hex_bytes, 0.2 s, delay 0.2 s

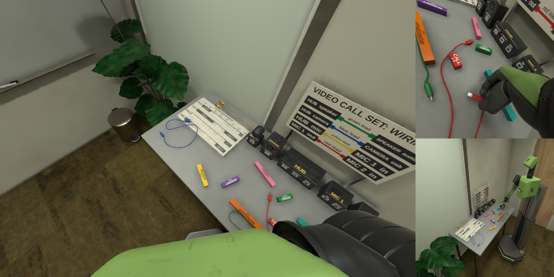R 397 813 17, -6 97 -22, 19 22 95, 14, tips 15 33 124, 24 62 125, 6 62 125, -10 40 66. Base. Head -9 57. Camera 845, 0 84 54, 100 0 0

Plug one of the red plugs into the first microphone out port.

7EB7F17EB81C7FB801FA27EE77182B80984981F80083881F8007F6824800800800800800
